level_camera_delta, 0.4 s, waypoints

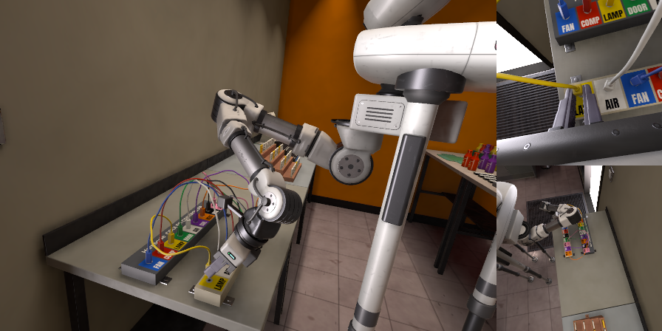R -48 381 495, -55 81 19, 32 0 95, 12. Base. Camera 449, 2 27 96, 100 -8 0

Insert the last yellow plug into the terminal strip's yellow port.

R500511501500500500490 B500500500
